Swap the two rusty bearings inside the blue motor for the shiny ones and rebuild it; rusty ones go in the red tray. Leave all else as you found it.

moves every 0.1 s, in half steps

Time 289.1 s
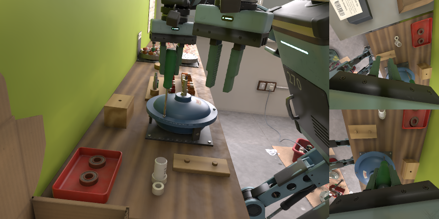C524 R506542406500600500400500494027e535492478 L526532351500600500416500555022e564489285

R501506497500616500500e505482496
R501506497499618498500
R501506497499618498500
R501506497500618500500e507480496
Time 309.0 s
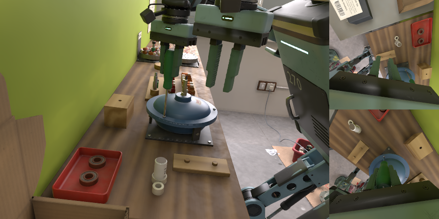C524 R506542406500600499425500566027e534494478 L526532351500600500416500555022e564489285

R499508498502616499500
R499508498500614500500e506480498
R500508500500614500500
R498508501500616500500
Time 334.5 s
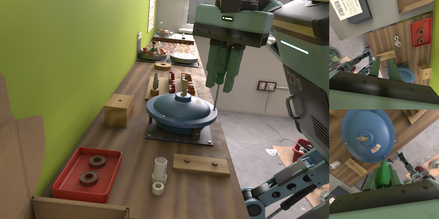C524 R545542425500600499560500580027e550469501 L526532351500600500416500555022e564489285

R498508501502614499500
R499508503502606499500
R499508503502568499500
R501508502502528499500
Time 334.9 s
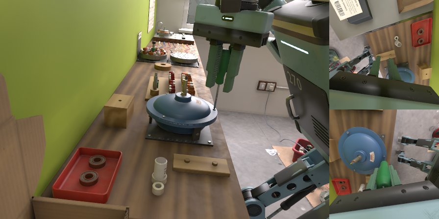C524 R545542425500600499597500523027e554463498 L526532350500600500416500555022e564489285

hold
hold
R501496502
R501486502502492499500
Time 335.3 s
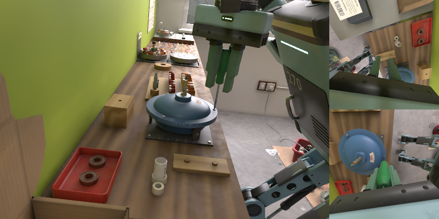C524 R545542426500600500598500521027e555462498 L525532351500600500416500555022e564489285

R500480500503454501500e483524512
R501480497501414502500e463554521
R500482500500396500500e459566522
R500482500500392500500e471550514
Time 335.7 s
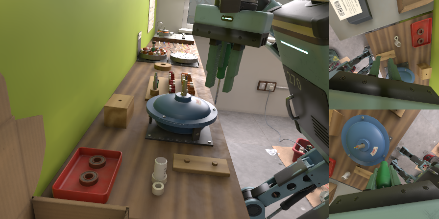C524 R545538426500600500568500574027e549471502 L525532351500600500416500555022e564489285

R500482500500390500500e479536507
R502482499500390500500e485526505
R501490502500390500500
R501498502500392500500
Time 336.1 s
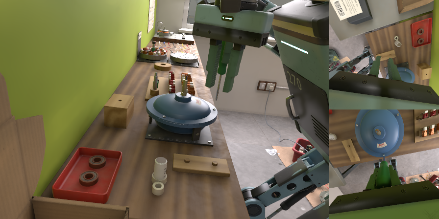C524 R546535426500600500502500600027e545478503 L526532351500600500416500555022e564489285

R499500503500394500500
R501500502500396500500e490522501
R500502500498394501500e492518503
R500500500498392501500
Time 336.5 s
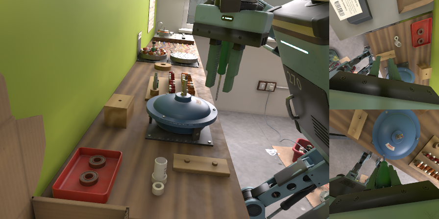C524 R545535426500600500431500573027e542484503 L526532351500600500416500555022e564489285

R498500501500390500500
R498500501500392500500e487530494
R498500501500392500500
R498500501500390500500
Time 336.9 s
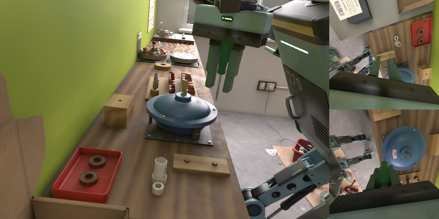C524 R545535426500600500400500500027e539491502 L525532351500600500416500555022e564489285

R498500501500390500500
R499500498500392500500e490524491
R499500498500392500500
R499500498498390501500
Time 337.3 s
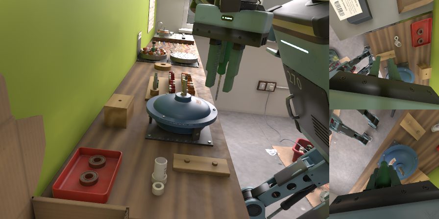C524 R545535426500600500439500421027e537497501 L526532351500600500416500555022e564488285

R500502500500392500500
R500500500500396500500e499502498
R499500498500406500500e509468508
R499498498498422501500e514456510
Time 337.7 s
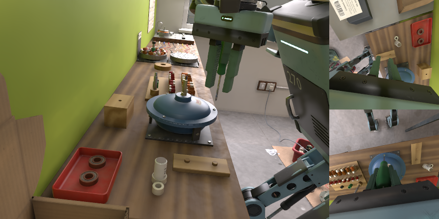C524 R544535426500600500500500400027e537498500 L525532351500600500416500555022e564489285

R500498500500444500500
R500500500500466500500
R499502498500484500500
hold
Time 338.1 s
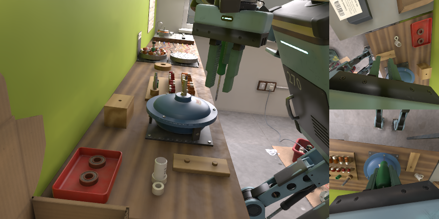C524 R544535426500600500529500404027e537496501 L525532351500600500416500555022e564489285

R500498500
hold
R500500500
R500520500500508500500
R500544500500516500500
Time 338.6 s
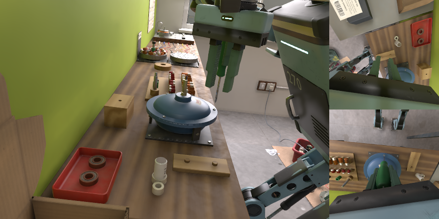C524 R544538426500600500525500403027e537497501 L526532351500600500416500555022e564489285

R500544500500514500500
R500526500
R500512500500506500500
R500508500500512500500
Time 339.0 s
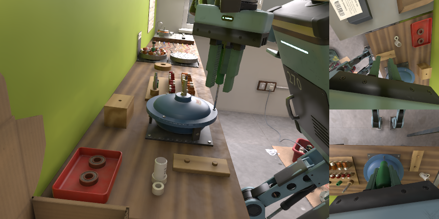C524 R544542426500600500519500402027e537500501 L526532351500600500416500555022e564489285

R499508503500546500500e504488507
R499508503500586500500e507480508
R501508502500610500500e508474506
R501508502502616499500e508474506
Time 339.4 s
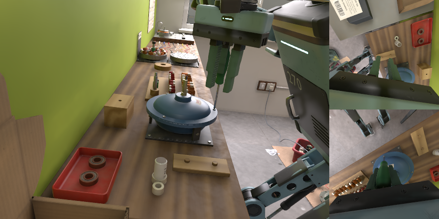C524 R545542426500600500456500410027e538496502 L526531351500600500416500555022e564489285

R501508502502614499500e508474506
R501508502500614500500e509476501
R503508501500616500500e509474503
R502508499500616500500e511470501
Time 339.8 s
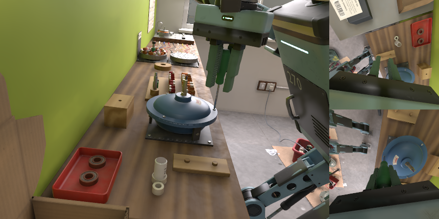C524 R545542426500600500407500463027e540490503 L526531351500600500416500555022e564489285

R502508499500616500500e511472501
R500508500499616498500e512472498
R500508500499616498500e514468497
R499508498500616500500
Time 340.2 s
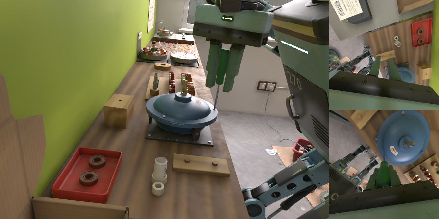C524 R545542426500600500416500554027e543483503 L526532351500600500416500555022e564489285

R501508497502614499500
R499508498500616500500
R499508498500616500500e517466494
R497508499500616500500e520462491
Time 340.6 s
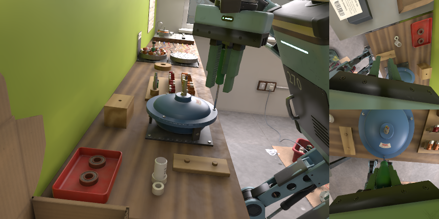C524 R545542426500600500485500599027e546476502 L526532351500600500416500555022e564489285

R497508499500616500500e520462491
R498508501500614500500e521462489
R498508501503616501500
R498508501503616501500
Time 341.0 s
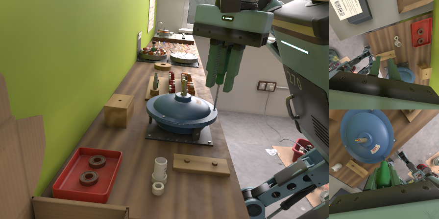C524 R545543425500600500565500576027e551468500 L526532351500600500416500555022e564489285

R498508501502616499500
R498508501502612499500
R499508503502578499500
R499506503503532501500
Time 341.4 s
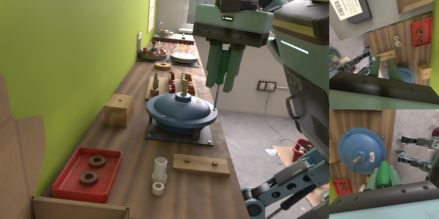C524 R545543425500600499598500522027e555461497 L526532350500600500416500555022e564489285

R499506503501508502500
hold
hold
R498496501
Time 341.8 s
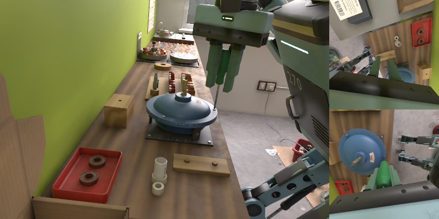C524 R545543425500600499598500520027e556461497 L526532351500600500416500555022e564489285

R498486501503492501500e494508506
R500480500503454501500e470542518
R502480499500414500500e460560524
R500482500500396500500
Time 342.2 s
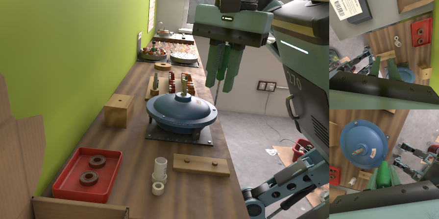C524 R545539425500600500581500559027e551468501 L525532351500600500416500555022e564489285

R500482500500394500500
R502482499500392500500
R502484499500390500500
R501490502500390500500
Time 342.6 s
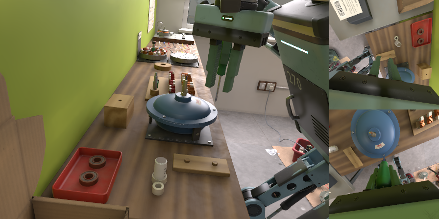C524 R545535425500600500513500599027e547475502 L526532351500600500416500555022e564489285

R501496502500390500500e484530503
R501500502498392501500
R501500502498392501500
R499502503500392500500e489524499
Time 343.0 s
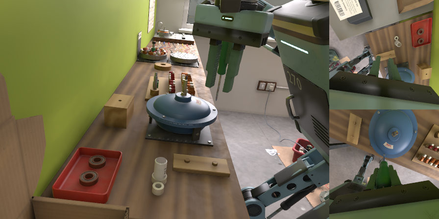C524 R545535426500600500437500578027e543483503 L526532351500600500416500555022e564489285

R498502501501394502500
R500500500500394500500e491520497
R500500500500392500500
R498500501498392501500
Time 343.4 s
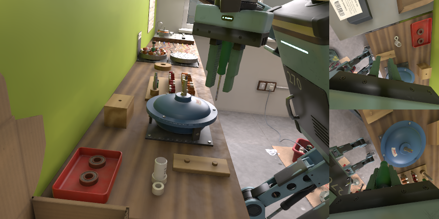C524 R545535426500600500401500510027e541488503 L526532351500600500416500555022e564489285

R498500501498392501500
R497500499500392500500e488530496
R497500499500390500500
R499500498500390500500
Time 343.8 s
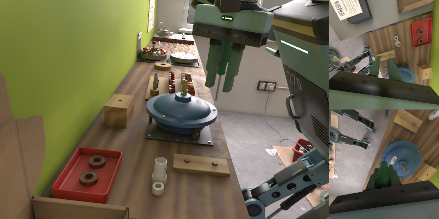C524 R545535426500600500424500435027e538495502 L526532351500600500416500555022e564489285

R499500498500390500500e490526491
R499500498500390500500
R499500498500392500500e492522490
R499500498498404501500e502494499
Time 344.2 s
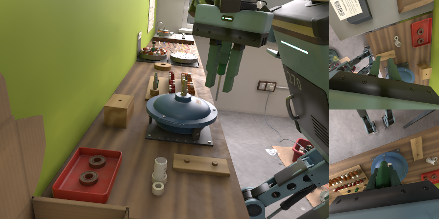C524 R544535426500600500493500400027e536501500 L525532351500600500416500555022e564489285

R500500500498422501500e511466507
R500498500501446502500e510466511
R500498500500468500500e508476504
R500500500500486500500
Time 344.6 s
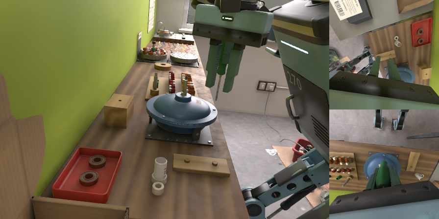C524 R544535426500600500527500404027e538495501 L526532351500600500416500555022e564489285

hold
hold
R500526500500506500500
R500548500500512500500
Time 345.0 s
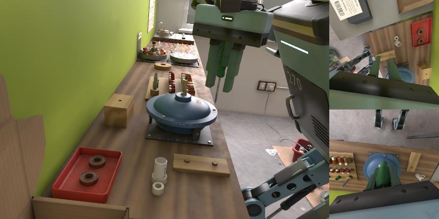C524 R544537426500600500527500404027e538495501 L526532351500600500416500555022e564489285

R500542500
R498520501500504500500
R500510500500506500500
R499508503500518500500
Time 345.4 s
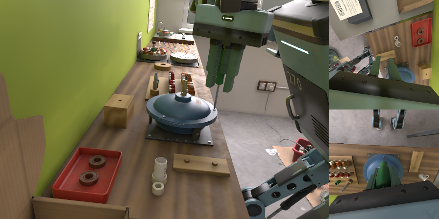C524 R544542426500600500520500402027e537499502 L526532351500600500416500555022e564489285

R499508503500556500500e506484504
R501508502500594500500
R501508502502612499500
R501508502502616499500e508476506
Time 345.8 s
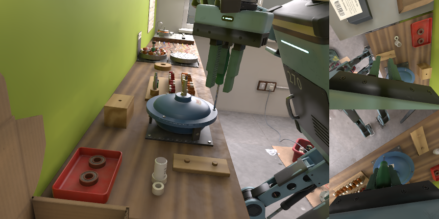C524 R544543426500600500455500411027e538494503 L526532351500600500416500555022e564489285

R501508502502616499500e509472503
R503508501500616500500e511470502
R503508501500616500500e511470502
R503508501502616499500e511472501
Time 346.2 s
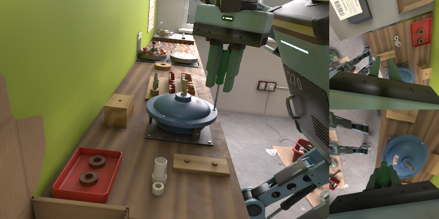C524 R545543426500600500403500475027e541488503 L526531351500600500416500555022e564489285

R502508499502616499500e510472499
R502508499502616499500e511470496
R502508499500616500500e514468497
R500508500500618500500e516466497
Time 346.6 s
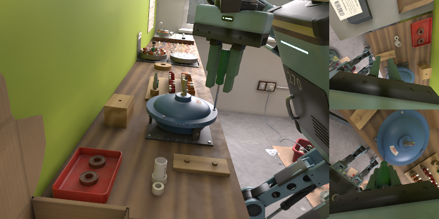C524 R545543426500600500412500547027e544481503 L526532351500600500416500555022e564489285

R500508500500616500500e515468495
R499508498502616499500e516464490
R499508498502616499500e518462490
R499508498500616500500e520464489
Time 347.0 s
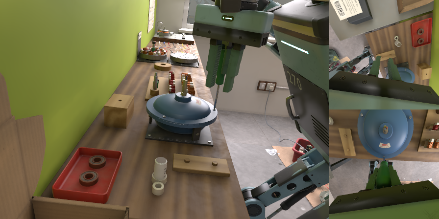C524 R545543426500600500488500599027e547473501 L526532351500600500416500555022e564489285

R500508500500616500500e521464489
R498508501500616500500e523462486
R498508501502618499500e524460483
R498508501502618499500e527458480
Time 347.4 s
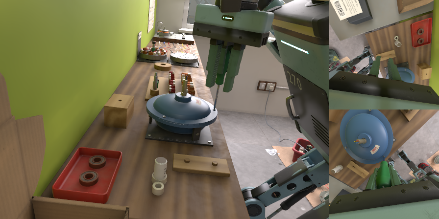C524 R545543425500600499567500574027e552465499 L526532351500600500416500555022e564489285

R498508501502618499500
R498508501502608499500
R499506503502568499500
hold
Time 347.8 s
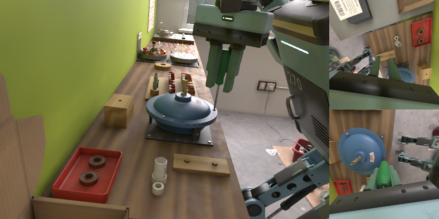C524 R545543425500600499598500521027e558458496 L526532350500600500416500555022e564489285

hold
hold
R501496502
R501486502503494501500e492510509
R502480499503456501500e461552528
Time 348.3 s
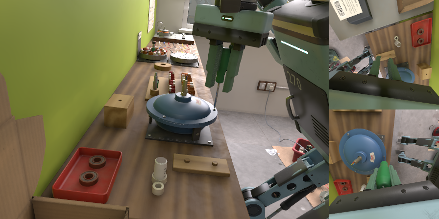C524 R545541426500600500597500526027e557459497 L526532350500600500416500555022e564489285

R501480497500414500500e442582534
R498482501500394500500e454570526
R498482501500392500500e475542513
R502482499500392500500
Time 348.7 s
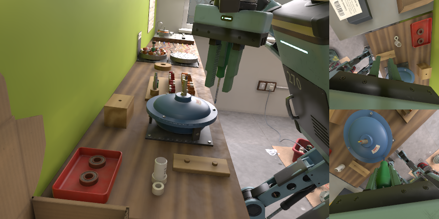C524 R545537426500600500551500586027e548472502 L525532351500600500416500555022e564489285

R502484499500392500500
R501490502498392501500
R501498502498390501500
R501500502500390500500e484532501
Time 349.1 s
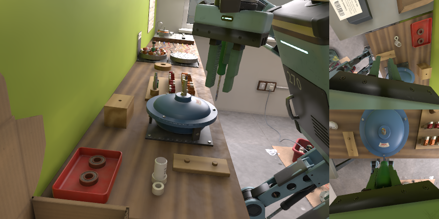C524 R545535426500600500483500599027e544480503 L525532351500600500416500555022e564489285

R501500502500392500500
R498500501500392500500e492518501
R498502501500394500500
R499500503498394501500
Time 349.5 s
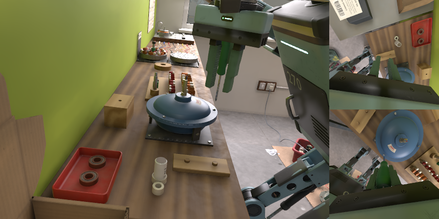C524 R545535426500600500418500557027e542485503 L526532351500600500416500555022e564489285

R498500501498392501500e487532500
R498500501500392500500
R500500500500390500500
R497500499498390501500e490528495
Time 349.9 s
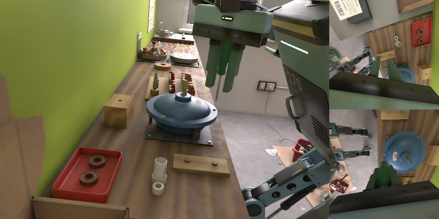C524 R545535426500600500405500470027e539492502 L526532351500600500416500555022e564489285

R497500499498392501500
R498500501500390500500
R499500498501390502500
R499500498498390501500e492524490
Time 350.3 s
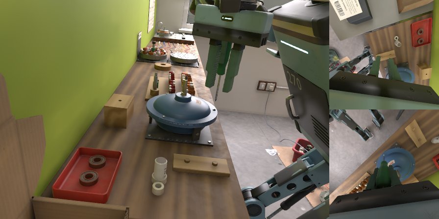C524 R544535426500600500456500410027e537499501 L525532351500600500416500555022e564489285

R499500498500394500500
R499500498500406500500e501494497
R499500498500420500500e510466509
R500498500498444501500
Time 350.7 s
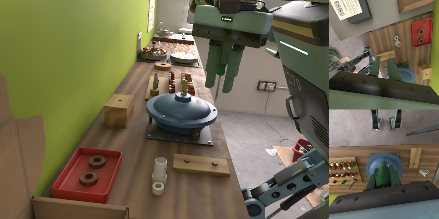C524 R544535426500600500520500402027e537498500 L525531350500600500416500555022e564489285

R500498500498468501500e504490505
R500502500500486500500
hold
hold
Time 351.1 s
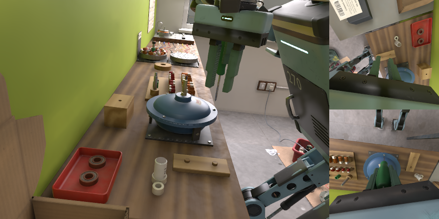C524 R544535426500600500529500404027e537497501 L525532351500600500416500555022e564489285

hold
R502526499500512500500
R502548499500524500500
R500542500500518500500
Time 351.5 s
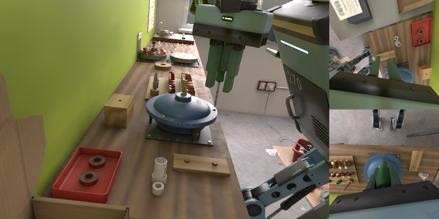C524 R544542426500600500519500402027e537499501 L525532351500600500416500555022e564489285

R500520500500506500500
R502510499500506500500
R500508500500518500500
R501508502500556500500
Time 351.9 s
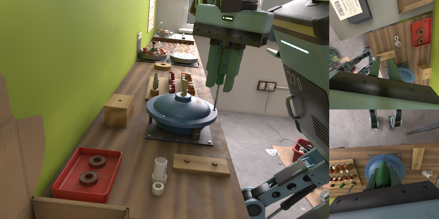C524 R544543426500600500507500400027e537500501 L526532351500600500416500555022e564489285

R501508502499594498500e507480508
R501508502499612498500e509474508
R501508502502616499500e508474504
R503508501502616499500e508476504
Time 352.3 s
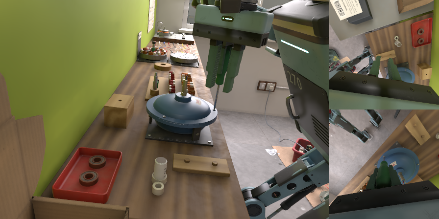C524 R545543426500600500432500426027e538495503 L526532351500600500416500555022e564489285

R503508501500616500500e508478506
R503508501499618498500e510474505
R503508501499618498500e512470504
R502508499501616497500e511470501
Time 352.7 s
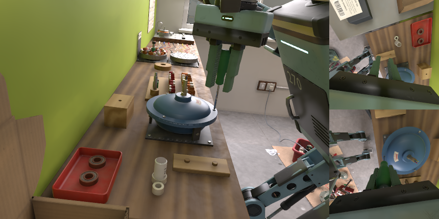C524 R545543426500600500400500503027e541488503 L526532351500600500416500555022e564489285

R502508499502616499500e510472499
R502508499502618499500e511470496
R502508499500618500500e514468497
R502508499500616500500e513468496
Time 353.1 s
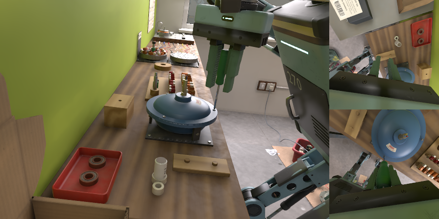C524 R545543426500600500429500571027e544481503 L526532351500600500416500555022e564489285

R499508498501616497500e515466493
R499508498501616497500
R500508500500618500500
R500508500500618500500
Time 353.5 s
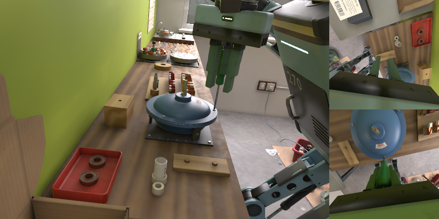C524 R546543426500600500517500599027e547474502 L526532351500600500416500555022e564489285

R498508501500612500500
R498508501502572499500
R498508501502530499500
hold
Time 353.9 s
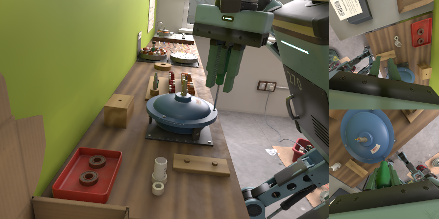C524 R545543425500600500554500584027e549470501 L526532350500600500416500555022e564489285

hold
R501498502
R501486502500502500500e501502504
R499474503500494500500e496510508
R499462504500478500500e498510511
